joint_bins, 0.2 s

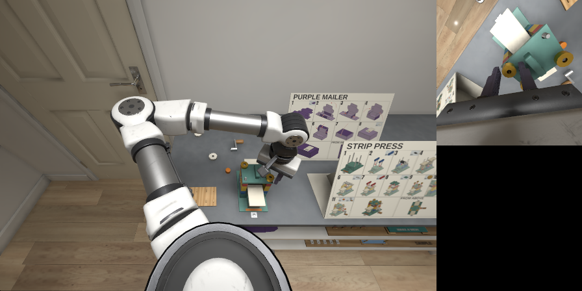R joints -37 95 91 133 87 86 116, 544 -175 153, 0 0 -100, 53 85 0, 36. Torso joints 686. Base. Head 0 50. Camera 247 0 674, 64 0 -77, 0 -100 0

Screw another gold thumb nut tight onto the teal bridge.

128 131 129 128 127 125 46 82 128 128 128 128 128 128
